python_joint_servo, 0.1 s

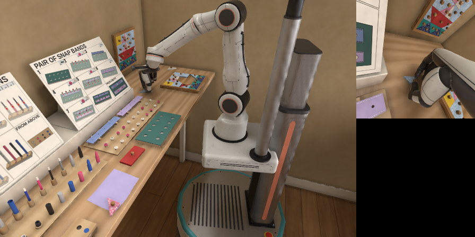R joints 22 3 123 -60 35 68, 534 -269 6, 2 -4 -100, 51 -86 5, 4, tips 24 48 155, 25 86 157, 9 61 105, -14 58 94, -30 56 85. Torso joints 390. Base. Camera 192 991 640, 10 -84 -54, -99 -12 0
arm.servo_j([0.384, 0.050, 2.152, -1.041, 0.614, 1.184])
arm.gripper.move(0.004)
arm.move_thumb(0.024, 0.048, 0.155)
arm.move_index(0.025, 0.086, 0.157)
arm.move_middle(0.009, 0.061, 0.105)
arm.move_ring(-0.014, 0.058, 0.094)
arm.move_little(-0.030, 0.056, 0.085)
torso.move(0.390)
base.move(0.000, 0.000, 0.000)

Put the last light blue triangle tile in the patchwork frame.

arm.servo_j([0.384, 0.051, 2.156, -1.048, 0.608, 1.196])
arm.gripper.move(0.005)
arm.move_index(0.025, 0.085, 0.157)
arm.move_middle(0.009, 0.061, 0.106)
arm.move_ring(-0.014, 0.058, 0.093)
